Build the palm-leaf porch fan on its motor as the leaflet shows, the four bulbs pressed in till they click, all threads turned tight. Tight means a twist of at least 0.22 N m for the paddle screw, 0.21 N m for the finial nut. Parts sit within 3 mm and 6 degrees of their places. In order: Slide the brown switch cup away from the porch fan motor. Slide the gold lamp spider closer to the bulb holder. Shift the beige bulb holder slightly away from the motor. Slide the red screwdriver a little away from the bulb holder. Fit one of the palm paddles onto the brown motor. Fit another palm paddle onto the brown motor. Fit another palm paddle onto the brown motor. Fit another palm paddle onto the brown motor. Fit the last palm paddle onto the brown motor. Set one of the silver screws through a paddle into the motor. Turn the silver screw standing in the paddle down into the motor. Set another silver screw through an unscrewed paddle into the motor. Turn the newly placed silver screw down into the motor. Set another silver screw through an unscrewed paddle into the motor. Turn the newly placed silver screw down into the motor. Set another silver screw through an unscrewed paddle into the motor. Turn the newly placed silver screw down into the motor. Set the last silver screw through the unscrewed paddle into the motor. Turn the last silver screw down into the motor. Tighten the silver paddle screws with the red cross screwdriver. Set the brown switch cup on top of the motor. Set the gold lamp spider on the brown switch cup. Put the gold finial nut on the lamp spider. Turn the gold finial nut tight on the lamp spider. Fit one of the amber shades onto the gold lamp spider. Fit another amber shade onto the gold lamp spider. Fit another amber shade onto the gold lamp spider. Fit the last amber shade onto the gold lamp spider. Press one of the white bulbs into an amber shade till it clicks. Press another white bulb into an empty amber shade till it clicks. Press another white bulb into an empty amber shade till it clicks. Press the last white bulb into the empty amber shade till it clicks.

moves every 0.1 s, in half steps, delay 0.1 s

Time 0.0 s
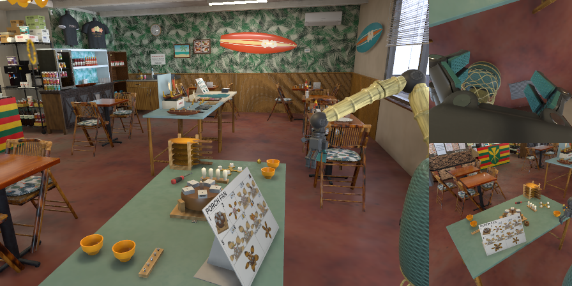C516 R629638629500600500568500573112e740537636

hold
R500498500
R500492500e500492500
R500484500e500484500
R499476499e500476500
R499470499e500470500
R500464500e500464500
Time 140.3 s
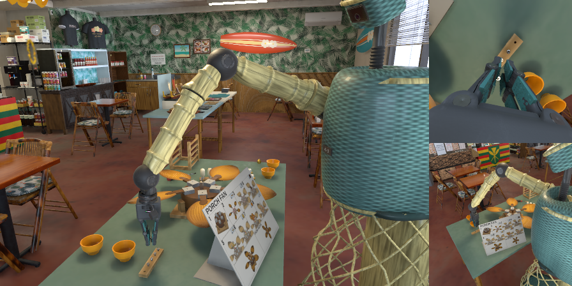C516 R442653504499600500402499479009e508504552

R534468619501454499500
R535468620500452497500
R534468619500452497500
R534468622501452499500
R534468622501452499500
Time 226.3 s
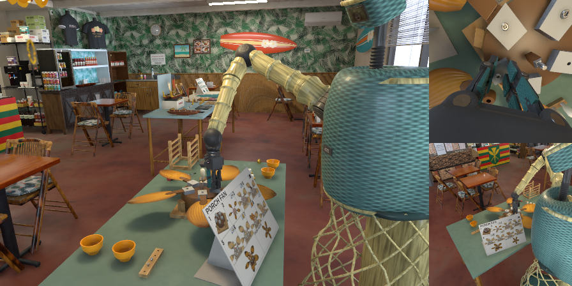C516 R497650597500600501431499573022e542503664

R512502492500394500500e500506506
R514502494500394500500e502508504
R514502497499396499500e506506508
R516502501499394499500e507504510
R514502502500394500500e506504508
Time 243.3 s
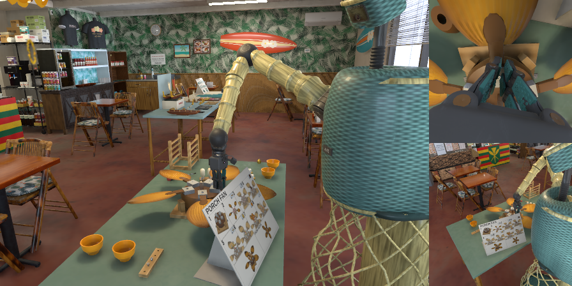C516 R503650596500600500431500428009e543502664

R489502498501606499500e490500490
R487502502501606499500e493500493
R487502505501606499500e493498490
R489502506503608500500e493494490
R489502509503608500500e494494492
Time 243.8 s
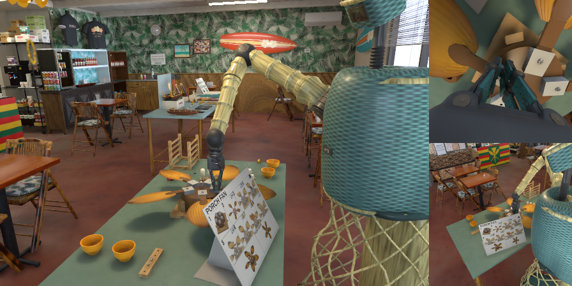C516 R499650595500600499401500517009e541502662

R492502512501608499500e495492490
R493502513501608499500e497492492
R496502516501608499500e497492489
R499502516501608499500e500490492
R500502514501606499500e500490492
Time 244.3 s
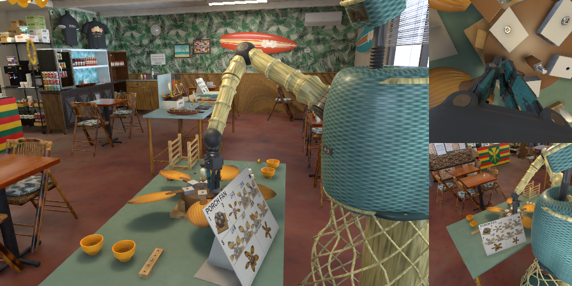C516 R496650598499600499460500592009e541499660

R505502515500608497500e500488492
R506502514500608497500e500486492
R509502514500610497500e501484490
R512502511499608499500e501482487
R513502509499606499500e498480485
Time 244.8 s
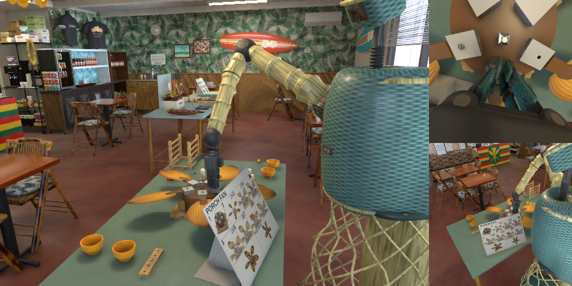C516 R497650601499600500556500583009e540495657

R514502508499604499500e498480482
R516500504499604499500e496480477
R516500501499604499500e493478472
R514500500499600499500e490478469
R513500498499584499500e492480471
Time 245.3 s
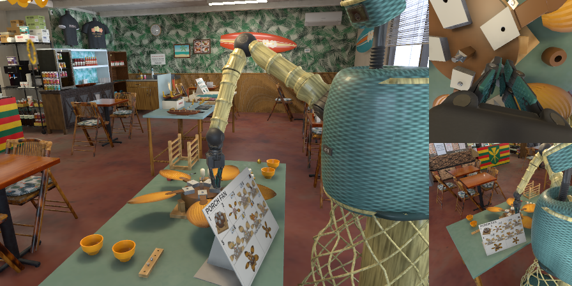C516 R500650603499600500600501502009e539488649

R508500497499562499500e492486476
R506500497499536499500e498494490
hold
hold
hold
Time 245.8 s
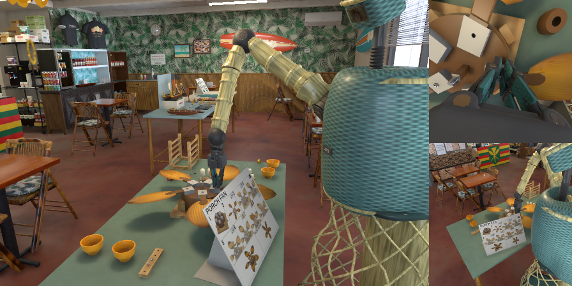C516 R501650603500600500593500464009e538486645

R501500499500502500513
hold
hold
hold
R497502500500486500500
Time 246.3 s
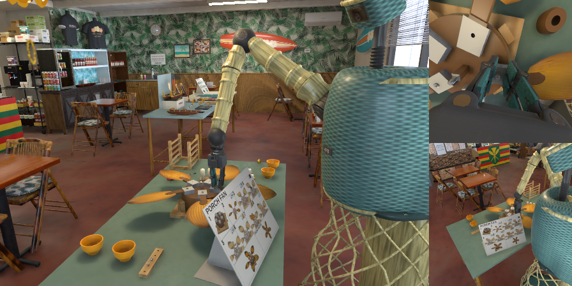C516 R502650603500600500593500464022e538486645

R494502500500464500500e505514521
R492502500500440500500
R489502500499416501500e511526538
R489502498500402500500e510532542
R487502496500400500500e507530534
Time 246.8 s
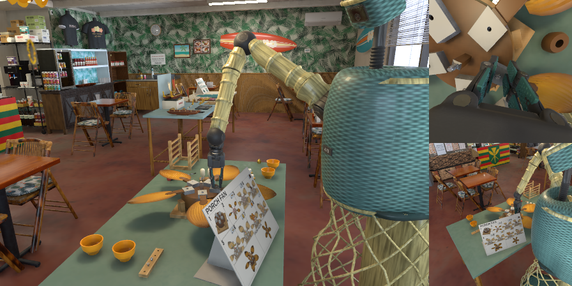C516 R500650603500600500599500515022e540491653

R487502493500398500500e504526525
R490502490500398500500e504526523
R491502489500398500500e501524520
R495502487499398499500e499522516
R497502486499396499500e498518511
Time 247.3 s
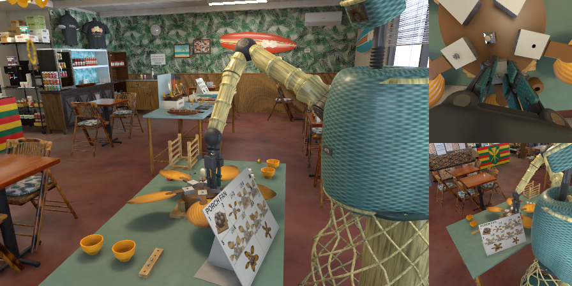C516 R497650601500600500544500590022e541497659

R500502486500394500500e499518510
R501504484499392501500e497516509
R504504484499394501500e497514509
R505502486500396500500e499514507
R508502488500392500500e502514510
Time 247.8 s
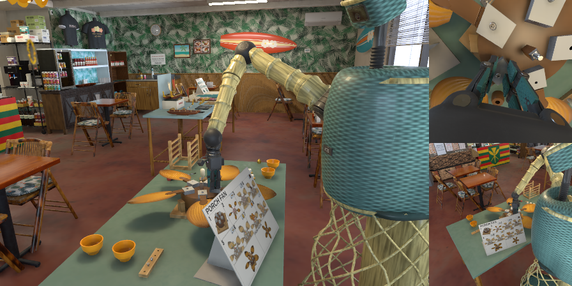C516 R497650598500600500449500586022e541500661

R511502491499392499500e503512511
R512502492499394499500e502508507
R514502494499396499500e503506506
R514502497500394500500e504506507
R514502500500394500500e505506510
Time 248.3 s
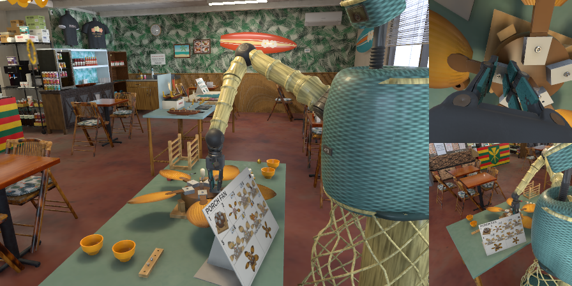C516 R500650596500600500400500503022e542502663

R514502502499394499500e507504510
R512502505499396499500e507502510
R510502507500398500500e509502511
R509502508500398500500e509502511
R507502510500402500500e510502510
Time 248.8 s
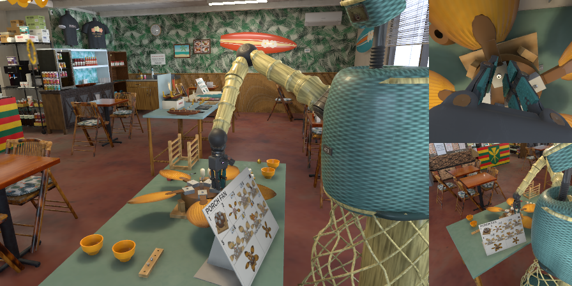C516 R503650597499600501442500418022e544503666

R505502510500418500500e507502507
R503502508500436500500e506502505
R499502504500462500500
R499502501500486500478
hold
